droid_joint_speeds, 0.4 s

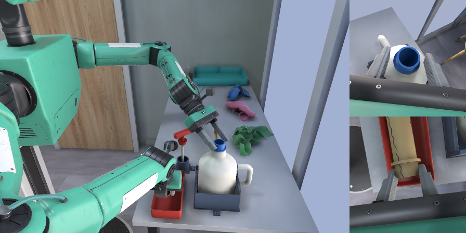R joints 86 60 -110 120 -93 47 -27, 474 -197 98, 5 44 -90, 99 -12 0, 36. L joints 85 18 -95 98 47 -44 -128, 654 -120 226, 53 -57 -63, -72 -69 2, 58. Torso joints 678. Base. Camera 506 -775 685, 1 88 -48, 100 -3 -3

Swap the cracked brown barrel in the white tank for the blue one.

[0.00, 0.00, 0.00, 0.00, 0.00, 0.00, 0.00, 0.79, 0.08, 0.06, 0.04, 0.12, 0.05, -0.14, 0.08, 0.48, 0.000, 0.000, 0.000, 0.000]
